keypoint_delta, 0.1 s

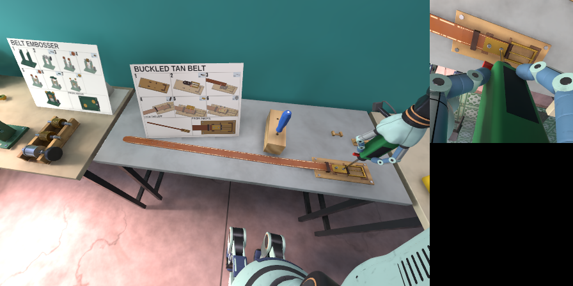R 506 459 264, 2 100 -3, 95 -3 -32, 38, tips 0 -22 145, 25 14 146, -26 15 146. Base. Head 9 57. Camera 607, 0 84 54, 100 0 0

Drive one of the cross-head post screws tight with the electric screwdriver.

R500504501514499493486500502t500520490i466484480m534484480 B500500500
